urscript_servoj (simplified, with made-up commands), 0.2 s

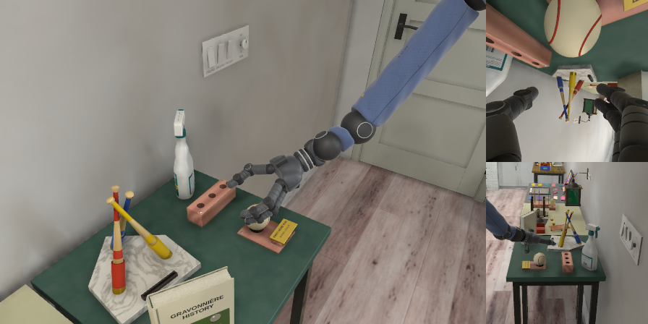R joints -10 93 -44 115 23 1 -27, 617 -533 135, 79 40 -46, -49 87 -9, 105, tips 0 -64 177, 15 63 178, -15 63 178. Torso joints 837. Base. Camera 510 209 758, 12 -82 -56, -99 -15 1
servoj([-0.1715, 1.6161, -0.7737, 2.0013, 0.3991, 0.0259, -0.4678])
rq_move(80)
set_thumb([0.000, -0.064, 0.177])
set_index([0.015, 0.063, 0.178])
set_middle([-0.015, 0.063, 0.178])
set_torso([0.837])
set_base([0.000, 0.000, 0.0000])

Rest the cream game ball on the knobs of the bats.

servoj([-0.1939, 1.6858, -0.8080, 2.0421, 0.3885, -0.0451, -0.3907])
rq_move(79)
set_base([0.000, 0.000, -0.0002])
